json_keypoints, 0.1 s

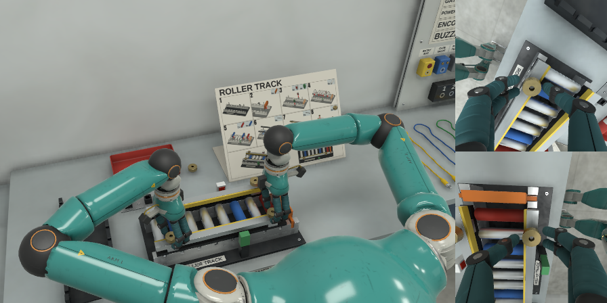R 392 -17 113, 0 0 -100, -100 -10 0, 37, tips 0 -28 145, 12 26 146, -12 26 147. L 390 258 113, 1 1 -100, 89 45 1, 36, tips 0 27 146, 12 -26 147, -12 -26 147. Base. Camera -399 370 1003, 75 -25 -62, -31 -95 0
{"right": {"points": [392.6, -16.9, 233.4, 420.6, -14.2, 113.4, 364.2, -19.6, 113.4], "thumb": [0.0, -27.6, 145.3], "index": [11.5, 26.1, 146.5], "middle": [-11.5, 26.2, 146.7]}, "left": {"points": [388.6, 256.6, 232.8, 414.9, 270.3, 113.1, 364.5, 245.1, 112.4], "thumb": [0.0, 27.4, 145.7], "index": [11.5, -26.1, 146.6], "middle": [-11.5, -26.2, 146.9]}, "base": [0.0, 0.0, 0.000]}

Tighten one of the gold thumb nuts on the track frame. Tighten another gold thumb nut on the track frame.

{"right": {"points": [392.6, -16.9, 233.4, 416.0, -1.2, 113.4, 368.7, -32.5, 113.4], "thumb": [0.0, -26.9, 145.3], "index": [11.5, 26.2, 146.4], "middle": [-11.5, 26.5, 146.8]}, "left": {"points": [388.3, 256.7, 232.8, 406.2, 280.9, 113.2, 373.3, 234.5, 112.4], "thumb": [0.0, 27.4, 145.6], "index": [11.5, -26.2, 146.6], "middle": [-11.5, -27.1, 146.9]}}
